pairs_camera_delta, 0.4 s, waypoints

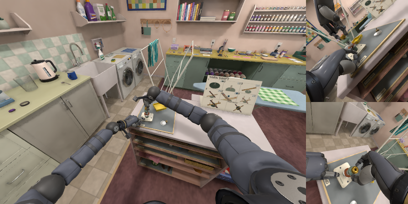R -47 41 747, 0 77 64, -36 -60 71, 18, tips 15 24 124, 16 71 125, 6 43 72, -10 40 64, -22 40 57. L -113 174 768, 25 51 82, -56 77 -31, 0, tips 33 -78 95, 29 -110 121, 6 -40 64, -9 -37 59, -22 -37 54. Base. Head -17 40. Camera 629, 0 -77 -64

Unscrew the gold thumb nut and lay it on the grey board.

R: position x=-1 y=+0 z=+2 rotation rx=-0.5 ry=+37.4 rz=+31.2 grip=-3 thumb thumb_x=-1 thumb_y=+4 thumb_z=+0 index index_x=-1 index_y=-4 index_z=+0 middle middle_x=+0 middle_y=+0 middle_z=+2 ring ring_x=+0 ring_y=+0 ring_z=+2 little little_x=+1 little_y=-1 little_z=+2 | L: position x=-3 y=+12 z=+7 rotation rx=-2.0 ry=-1.0 rz=+1.5 thumb thumb_x=+0 thumb_y=-1 thumb_z=+0 index index_x=-2 index_y=+20 index_z=+4 middle middle_x=+0 middle_y=+0 middle_z=+0 ring ring_x=+0 ring_y=+0 ring_z=+0 little little_x=+0 little_y=-1 little_z=+0 | base forward=+0 left=+0 turn_left=+0.0 | head pan=+0.1 tilt=+0.0
